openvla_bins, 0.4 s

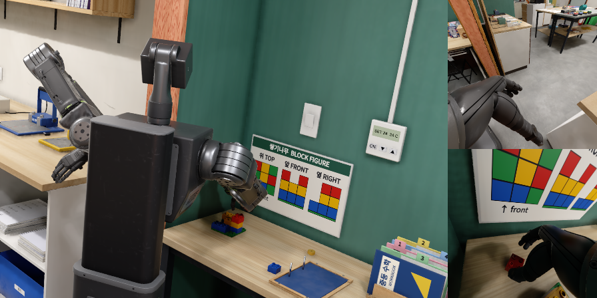R 67 235 2103, -16 78 60, 99 9 14, 47, tips 12 10 104, 20 69 106, 6 69 105, -8 34 55, -18 33 50. L -533 77 1823, -35 62 70, 73 -28 62, 81, tips 13 10 103, 18 -89 104, 3 -89 105, -11 -90 102, -24 -88 86. Base. Camera 790, 12 -96 -25

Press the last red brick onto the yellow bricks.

129 128 128 128 128 128 149 128 128 128 128 128 128 128 128 128 128 128 128 128 128 128 128 128 128 128 128 128 255 128 128 128 128 128 128 128 128 128 128 128 128 128 128 128 128 128 128
